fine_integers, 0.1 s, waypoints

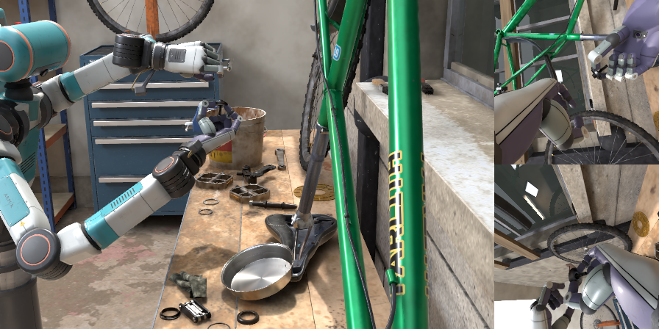R 638 -186 316, -1 58 82, 85 44 -30, 6, tips 18 29 104, 18 66 105, 7 32 73, -8 29 66, -17 31 58. L 635 -118 362, 72 54 -44, -68 68 -27, 5, tips 18 -30 104, 18 -65 105, 6 -36 86, -9 -32 79, -18 -32 70. Camera 723 -1623 607, -2 96 -29, 100 1 -2
63776,-18648,31585,-5565,-3210,-9738,551,1829,2861,10439,1795,6580,10480,667,3244,7308,-772,2907,6580,-1721,3071,5843,63519,-11764,36249,-9296,18030,2195,549,1767,-3028,10420,1824,-6510,10492,645,-3644,8643,-884,-3155,7874,-1798,-3181,6994

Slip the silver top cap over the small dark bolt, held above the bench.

64637,-27090,30078,-8245,-4437,-11844,0,1851,3259,10245,1872,6119,10289,662,3243,7296,-806,2835,6555,-1667,3072,5900,58482,-2741,37121,-9320,18053,2222,543,1759,-3004,10423,1818,-6494,10561,645,-3630,8641,-882,-3129,7822,-1785,-3204,6998
